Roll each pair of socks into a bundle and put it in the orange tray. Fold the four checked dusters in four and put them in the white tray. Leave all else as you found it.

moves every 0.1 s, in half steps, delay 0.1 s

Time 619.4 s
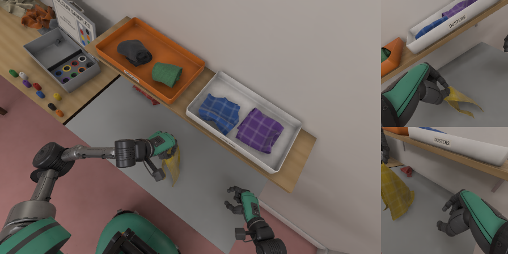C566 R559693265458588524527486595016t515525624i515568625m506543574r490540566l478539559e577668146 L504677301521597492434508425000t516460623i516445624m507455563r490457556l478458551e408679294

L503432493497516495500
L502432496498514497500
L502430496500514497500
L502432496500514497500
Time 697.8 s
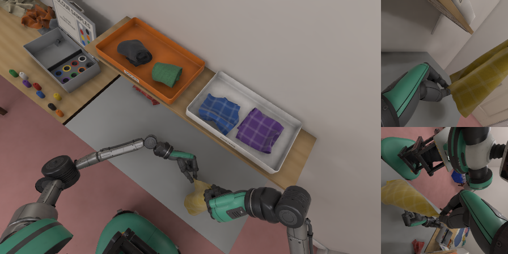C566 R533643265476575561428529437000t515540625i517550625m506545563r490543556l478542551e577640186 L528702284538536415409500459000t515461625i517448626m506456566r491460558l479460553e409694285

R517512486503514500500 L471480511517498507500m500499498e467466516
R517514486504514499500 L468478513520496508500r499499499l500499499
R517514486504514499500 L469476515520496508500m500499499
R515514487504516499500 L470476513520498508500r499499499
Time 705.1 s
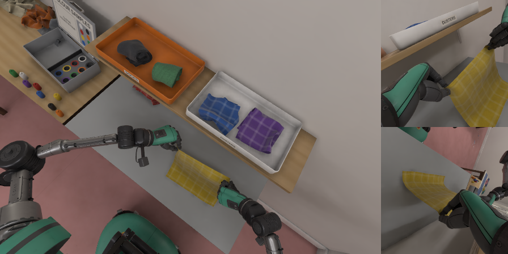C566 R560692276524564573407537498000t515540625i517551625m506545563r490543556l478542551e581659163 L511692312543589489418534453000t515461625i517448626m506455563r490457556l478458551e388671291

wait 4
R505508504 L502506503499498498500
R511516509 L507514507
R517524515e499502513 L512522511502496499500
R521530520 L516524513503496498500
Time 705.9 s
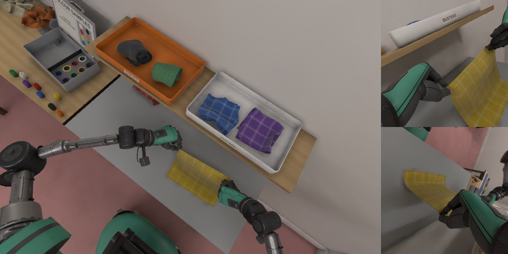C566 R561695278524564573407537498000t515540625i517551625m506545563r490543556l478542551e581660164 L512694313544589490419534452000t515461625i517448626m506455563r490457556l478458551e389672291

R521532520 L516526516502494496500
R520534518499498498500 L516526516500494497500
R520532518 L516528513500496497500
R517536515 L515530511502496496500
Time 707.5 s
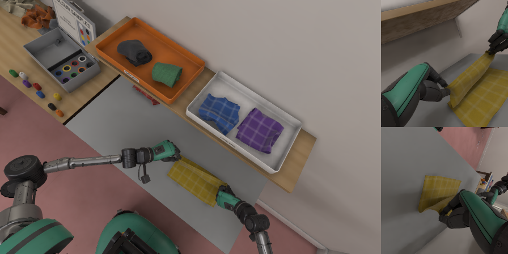C566 R565720276524564573408538497000t515540625i517551625m506545563r490543556l478542551e579667162 L513717308554584498426546451000t515461625i517448626m506455563r490457556l478458551e386685283

R487528478 L482532474502500496500
R488528479 L484532477502500496500
R490524482 L486528480
R492520486 L490520485502500499500
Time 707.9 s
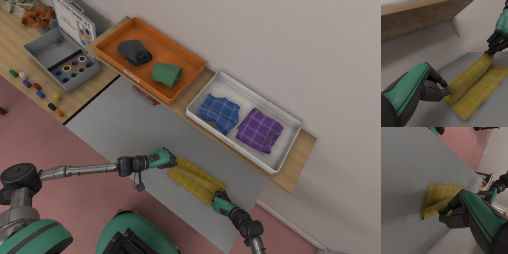C566 R561727271524564573408538497000t515540625i517551625m506545563r490543556l478542551e579668158 L509725302556583500428549452000t515461625i517448626m506455563r490457556l478458551e381689277

R496510491 L494510492
hold
R500500500
hold
R501498502 L500498503
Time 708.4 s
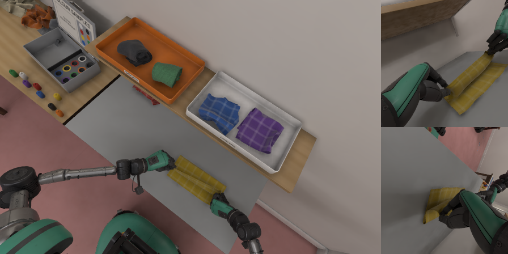C566 R560729269524564573408538497000t515540625i517551625m506545563r490543556l478542551e579669157 L508727300557582500428550452000t515461625i517448626m506455563r490457556l478458551e380691274

R506490508 L507490510498500501500
R513480518504502499500 L514480520498500504500e515480529
R519470531506504498500 L522468531496500505500e523470540
R522464538507504495500 L526462541496500505500
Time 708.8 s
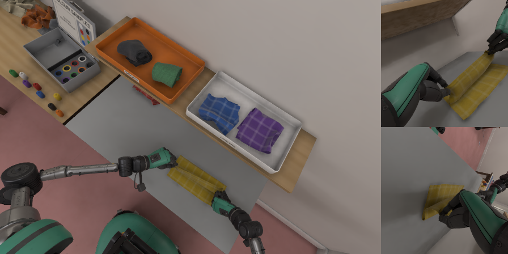C566 R562726272525563574408538498000t515540625i517551625m506545563r490543556l478542551e579669158 L510724303555583499427548452000t515461625i517448626m506455563r490457556l478458551e382689277

R524464542507504495500 L528460544496500505500
R524466542508504497500 L530462543496500505500
R527468542509504499500 L531466544496500505500
R527472542509502499500 L530470547498500504500
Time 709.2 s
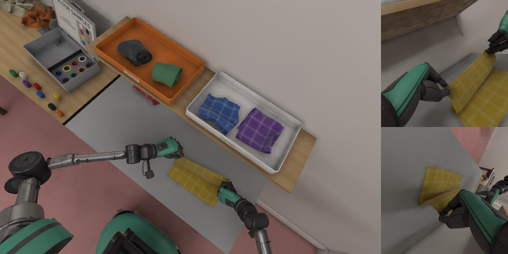C566 R568719281528558576409541503000t515541625i517551625m506545563r490543556l478542551e579668163 L517716313552585497425544450000t515461625i517448626m506455563r490457556l478458551e389684285

R522478538508502497500e499494527 L526476541498500504500
R517484532505502497500 L519482531
R509490516503502498500 L510490518
hold
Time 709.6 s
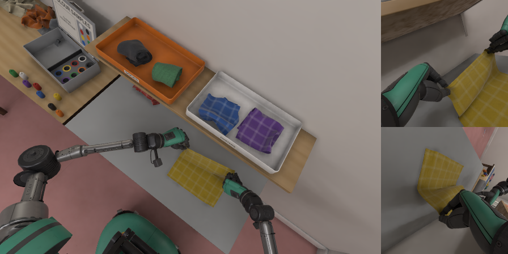C566 R573714289530554578409542506000t515541625i517551625m506545563r490543556l478542551e579668169 L522712321550587496424541449000t515461625i517448626m506455563r490457556l478458551e396681290

L500498500500500500500
hold
R500500500
hold
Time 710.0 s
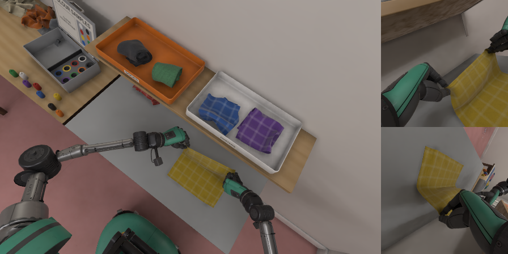C566 R573714289531554578410542506000t515541625i517551625m506545563r490543556l478542551e579668169 L522712321550587496424541449000t515461625i517448626m506455563r490457556l478458551e397680290

hold
hold
hold
hold
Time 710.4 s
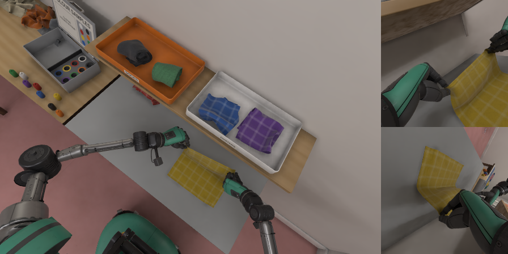C566 R573714289531554578410542506000t515541625i517551625m506545563r490543556l478542551e579668169 L522712321550587496424541449000t515461625i517448626m506455563r490457556l478458551e397680290

hold
hold
hold
hold
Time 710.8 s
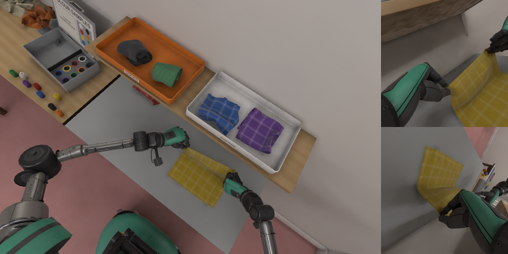C566 R573714289531554578410542506000t515541625i517551625m506545563r490543556l478542551e579668169 L522712321550587496424541449000t515461625i517448626m506455563r490457556l478458551e397680290

hold
R494506492498500501500 L495510489
R490516482497498502500 L488522479
R483524473495498503500 L482534471
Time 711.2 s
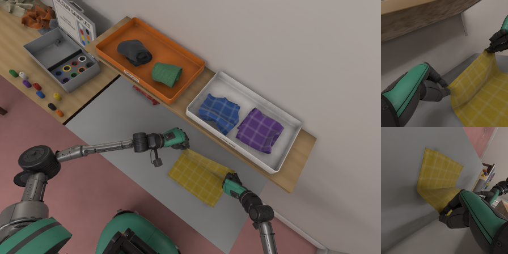C566 R572715288530555578409542506000t515541625i517551625m506545563r490543556l478542551e579668169 L521713319550587495424541449000t515461625i517448626m506455563r490457556l478458551e397681290

R480530468495498503500 L478538464502502499500
R480536465495496503500 L477540463
R480536465494496502500 L477542463502500496500
R478536464492496503500 L475542461504500495500
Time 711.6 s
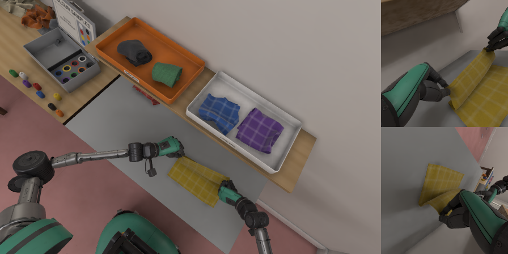C566 R568721282527558577408540503000t515541625i517551625m506545563r490543556l478542551e579669165 L517721313550586496424542450000t515461625i517448626m506455563r490457556l478458551e391684286

R478536464491496504500 L474540462504500495500
R481530469491498504500 L478532469502500496500
R487522478492498503500 L484524474502500496500
R494512487 L492514486
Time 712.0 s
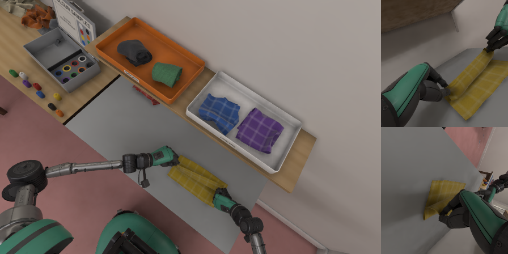C566 R564729274524563574407538498000t515540625i517551625m506545563r490543556l478542551e578670161 L512729305553585498425546451000t515461625i517448626m506455563r490457556l478458551e385689279

hold
R500500500
hold
R499500498 L499500498
R494502492 L494504492503500498500
R491506484 L489508484504498495500
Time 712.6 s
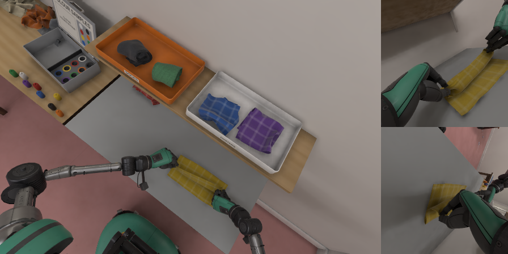C566 R562731273523564573407537497000t515540625i517551625m506545563r490543556l478542551e578671160 L511731303554584498426547452000t515461625i517448626m506455563r490457556l478458551e384691277

R487510478 L484514477504498492500
R481512472 L481516472506498491500
R481514469499500498500 L478516469506500491500
R483514473 L479516470505500494500
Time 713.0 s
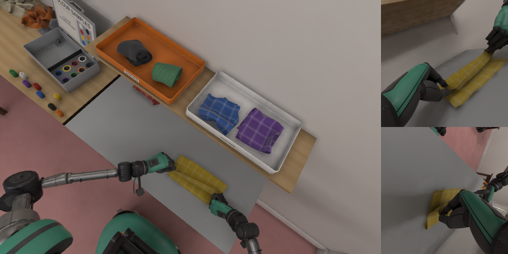C566 R559733268523564573407537497000t515540625i517551625m506545563r490543556l478542551e578670156 L508734299558581502429552453000t515461625i517448626m506455563r490457556l478458551e380696270

R487512478500500500500e501492484 L483514475
R491508484 L489510481502500496500
R496504491 L493506490
L498502497500500500500
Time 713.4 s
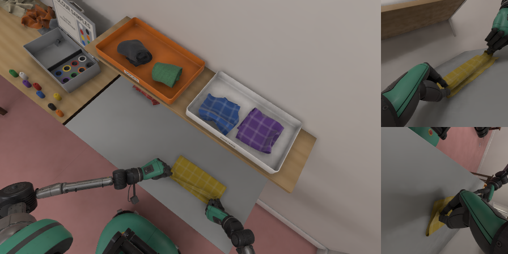C566 R557735264524564573407538497000t515540625i517551625m506545563r490543556l478542551e578669153 L504736294561579504431555454000t515461625i517448626m506455563r490457556l478458551e377699262

hold
hold
Ri506470484 L500498500
Rt502520491i504481491m500500502r500500502l500499501 L498496501t503479491i504520491m500501503r500501502l500500501
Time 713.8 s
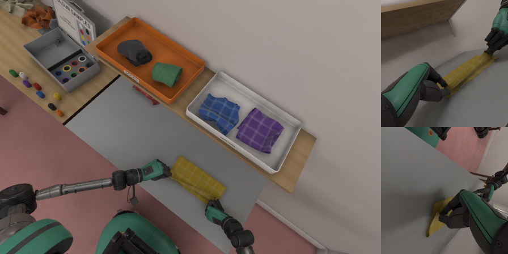C566 R556736263524564573407538497000t515540625i517551625m506545563r490543556l478542551e578669153 L504737293561579504431556454000t515461625i517448626m506455563r490457556l478458551e376699261

Rt501500498i500503499m500499507r500499503l501499502 L498496501t501499497i500499498m500501506r500501504l500501503
R502498499t500486499i498517500m500500508r500498508l501498507 L498494501t501513499i499485499m500502508r500502508l501502507
R503498498t501483500i499519500m500500506r500499505l500498505 L497494502t501516499i499482499m500501508
R503498498t500484500i498516500l500499503 L496494501i498484500m500500505
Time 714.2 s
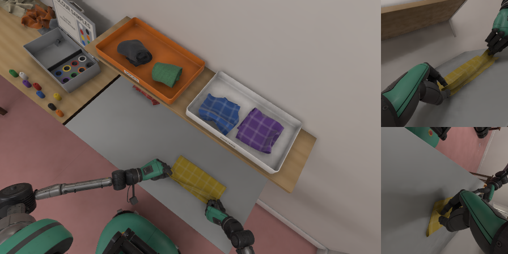C566 R557736263524564573407538497003t515534624i516560625m506544570r490541562l479540556e578669152 L504736293561579504431556454002t515466624i516441625m506457570r490459562l479460556e376699262

R504498495t500494500i499506500m500500502r500500502l500500502 L494496502t500506500i499494500r500500502l500500502
R507496493t500499500m500500502 L491494504i500499501m500499501r500500502
R510496490i500499500r500500502 L486494505t500500501m500500501
R514496488r500500502l501500501 L483494507
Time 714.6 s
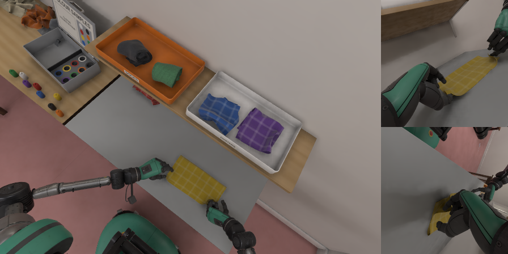C566 R558735262524564573407538497018t515524624i515570625m506544573r490541564l478539558e578669151 L502735294561579504431556454018t515476624i515430625m506457574r490460566l479461559e375697262

R517494483m500500501 L478494510i500501500
R522492480 L473490514
R527484479 L470484516
R525478480 L471478515
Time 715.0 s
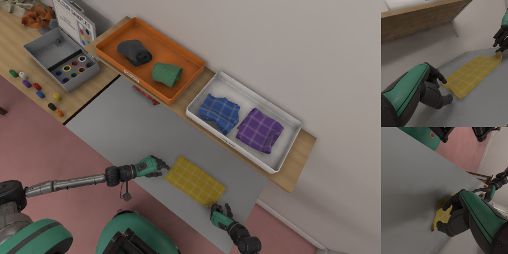C566 R562734258524564573407538497018t515524624i515570625m506544574r490541566l479539559e578667148 L497733297561579504431556454018t515476625i515430626m506457574r490460566l479461559e371693263

R521472485 L478474513
R515472490 L485474510
R508480494 L493484505
hold
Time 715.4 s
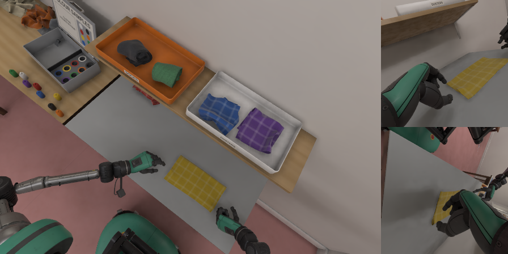C566 R566728255524564573407538497018t515524624i515570625m506544574r490541566l479539559e577664143 L493728299561579504431556454017t515476625i515430626m506457574r490460566l479461559e367686265

hold
hold
R492498510495506503500t500494500i500506500
R485498520490512507500t500488500i500512500
R477496530486518508500t500484500i500516500
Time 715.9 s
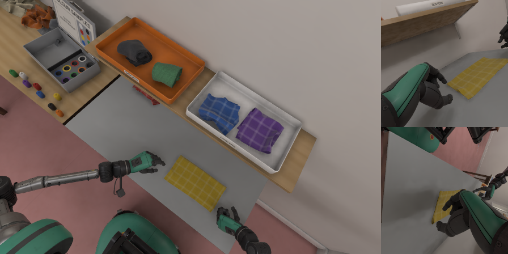C566 R566728255524565572407537497018t515524624i515570625m506544574r490541566l479539559e578664144 L493728299561579504431556454017t515476625i515430626m506457574r490460566l479461559e367686265

R474496535482522510500t500488500
R471494539481524511500t500493500i500506500
R471494539479522512500e505504560
R471496539480522514500
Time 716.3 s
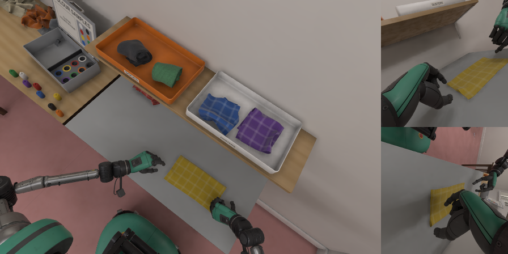C566 R561727262529576558405530508043t515507624i515586625m506544574r490541566l479539559e579667154 L493728299561579504431556454017t515476625i515430626m506457574r490460566l479461559e367686265

R471500539480524514500
R471504539481522515500
R474504540483520517500
R475506542483520517500
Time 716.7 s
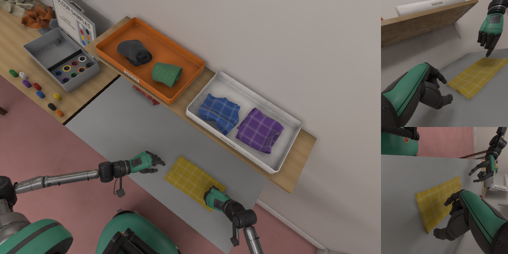C566 R555728271528587541404522520044t515506624i515587625m506544574r490541566l479539559e579668168 L493728299561579504431556454017t515476625i515430626m506457574r490460566l479461559e367686265

R474508543483520517500
R474510543483520517500
R474510543483522517500
R475510542483522517500
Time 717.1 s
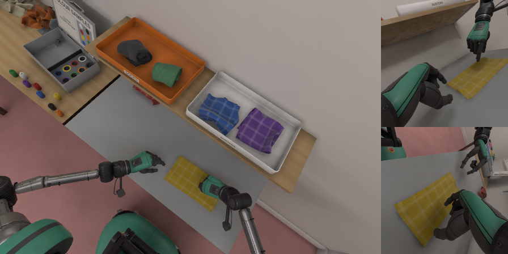C566 R549730279521594525406513532044t515506624i515587625m506544574r490541566l479539559e576671181 L493728299561579504431556454017t515476625i515430626m506457574r490460566l479461559e367686265

R475512542484520516500
R475516542483518517500e471506557
R477520540482516520500e467506557
R480520534485512517500
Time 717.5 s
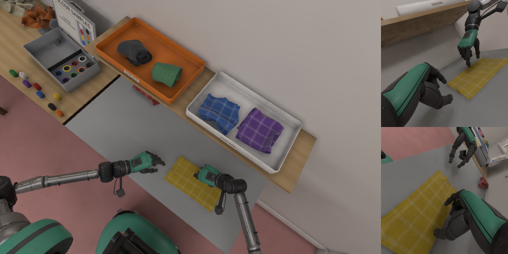C566 R543733288511599509411506545044t515506624i515587625m506544574r490541566l479539559e570673194 L493728299561579504431556454017t515476625i515430626m506457574r490460566l479461559e367686265

R483518524488508514500
R490510514
L500498500
hold
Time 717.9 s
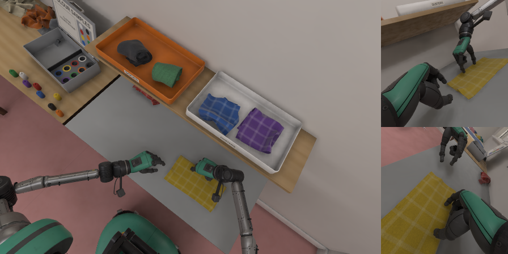C566 R540737293501600499414501550044t515506624i515587625m506544574r490541566l479539559e564675203 L493728300561579504431556454017t515476625i515430626m506457574r490460566l479461559e367686265

R500500497500500500500
hold
R502502499501500502500
R502506499
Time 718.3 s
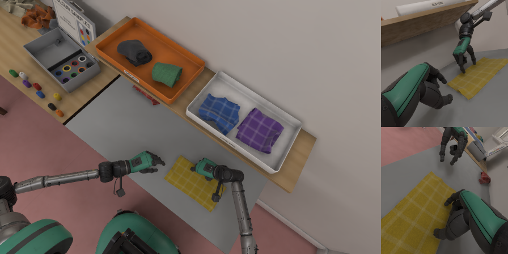C566 R540737293501600499414501550044t515506624i515587625m506544574r490541566l479539559e564675202 L493728300561579504431556454017t515476625i515430626m506457574r490460566l479461559e367686265

R502510499501500502500
R502510499
R502508499
R500508500
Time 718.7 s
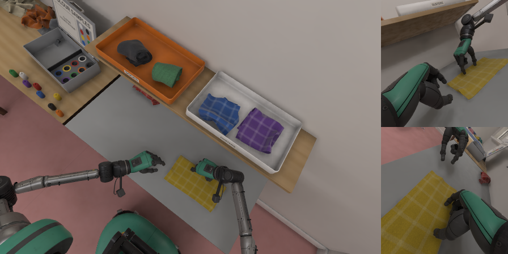C566 R540739293500600500414500550044t515506624i515587625m506544574r490541566l479539559e564676202 L493728300561579504431556454017t515476625i515430626m506457574r490460566l479461559e367686265

R500508500
R500508500
hold
R500500500
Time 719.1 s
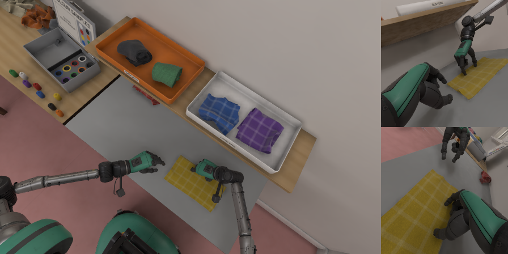C566 R540740293499600500414499550044t515506624i515587625m506544574r490541566l479539559e563677202 L493728300561579504431556454017t515476625i515430626m506457574r490460566l479461559e367686265

hold
Ri500501500
hold
hold
hold
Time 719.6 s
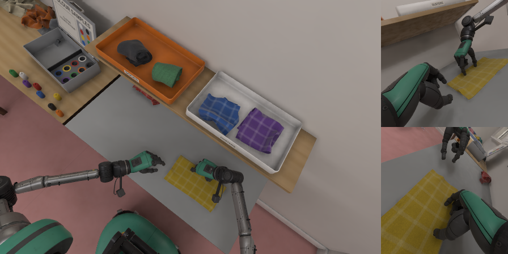C566 R540740293499600500414500550045t515506624i515587625m506544574r490541566l479539559e563677202 L493728300561579504431556454017t515476625i515430626m506457574r490460566l479461559e367686265

hold
R500502497
hold
R500504500
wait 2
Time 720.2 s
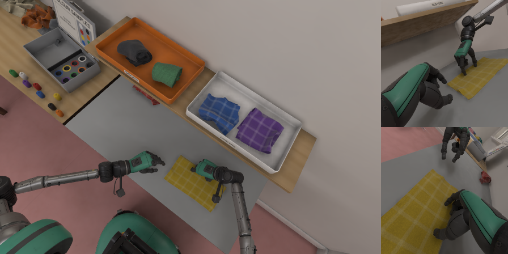C566 R540740293500600500414499550045t515506624i515587625m506544574r490541566l479539559e564677202 L493728300561579504431556454017t515476625i515430626m506457574r490460566l479461559e367686265

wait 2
R500504497498506501500
R505504497498518501500
R508504494497526502500
R509504492495530503500
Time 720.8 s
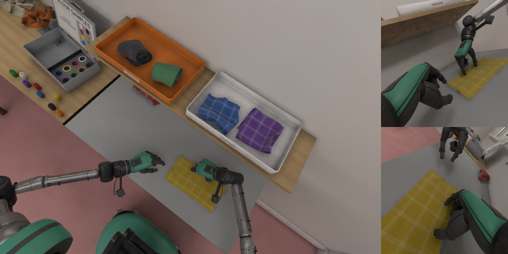C566 R540740293499600500417499555044t514506624i515588625m506544574r490541566l479539559e564677201 L493728300561579504431556454017t515476625i515430626m506457574r490460566l479461559e367686265

R509506492496532505500
R509506492496532505500
R509506492495530506500i500499500
R507506493495530506500
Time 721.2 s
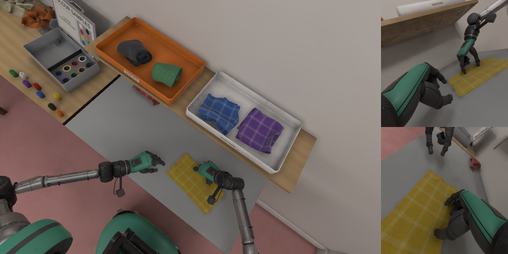C566 R542740291496600497431499573044t514507624i515588625m506544574r490541566l479539559e568677196 L493728300561579504431556454017t515476625i515430626m506457574r490460566l479461559e367686265

R506506491496532508500t502499500
R505506489496532508500
R506506488496532508500
R506506488497530509500
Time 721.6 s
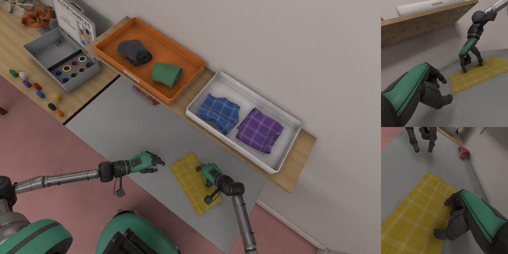C566 R543740290490599495449499586044t515507624i515587625m506544574r490541566l479539559e570677191 L493728300561579504431556454017t515476625i515430626m506457574r490460566l479461559e367686265

R506506488497530509500
R505506489497532509500i500499500
R502506489497532509500
R502506486498532511500t501499500
